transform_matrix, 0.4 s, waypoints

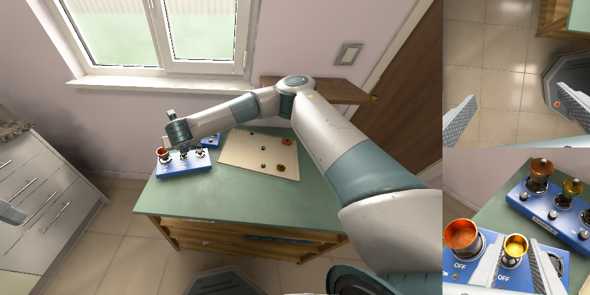R 650 80 892, 64 12 -76, 19 -98 0, 37. L 331 467 1024, 0 0 -100, 0 -100 0, 128. Base. Head -10 43. Camera 136 -10 1351, 71 -12 -69, -17 -99 0
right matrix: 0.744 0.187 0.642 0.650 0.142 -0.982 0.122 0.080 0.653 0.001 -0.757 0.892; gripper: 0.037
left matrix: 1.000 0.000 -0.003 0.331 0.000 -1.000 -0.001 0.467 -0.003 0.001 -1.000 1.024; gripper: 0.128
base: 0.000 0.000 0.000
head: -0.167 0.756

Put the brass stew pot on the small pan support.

right matrix: 0.743 0.191 0.641 0.649 0.142 -0.982 0.128 0.087 0.654 -0.004 -0.756 0.890; gripper: 0.027
left matrix: 1.000 0.000 -0.001 0.331 0.000 -1.000 0.000 0.467 -0.001 0.000 -1.000 1.025
base: 0.000 0.000 0.001
